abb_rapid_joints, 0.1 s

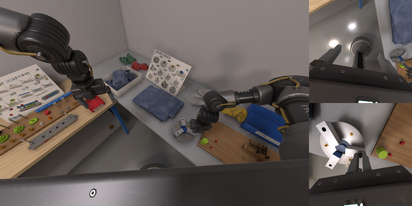R joints 78 44 -113 123 -67 -24 -6, 366 -284 109, 0 0 -100, -14 -99 0, 12. L joints 129 32 -127 128 -60 18 -167, 431 238 369, 0 0 -100, 22 -97 0, 110. Torso joints 923. Base. Camera 124 -4 760, 60 -3 -80, -6 -100 0
T_ROB_R: MoveAbsJ [77.6,43.7,-113.3,122.7,-66.9,-24.3,-6.3], vmax, fine, tool0;
T_ROB_R: g_MoveTo 11.6;
T_ROB_L: MoveAbsJ [128.8,31.9,-126.5,127.5,-59.5,17.7,-167.3], vmax, fine, tool0;
T_ROB_L: g_MoveTo 110.0;
Set_torso [923.1];
Set_base [0.0,0.0,0.0];

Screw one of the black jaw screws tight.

T_ROB_R: MoveAbsJ [76.1,44.2,-111.0,122.7,-68.5,-24.6,24.5], vmax, fine, tool0;
T_ROB_R: g_MoveTo 0.3;
Set_base [0.0,-0.1,0.0];
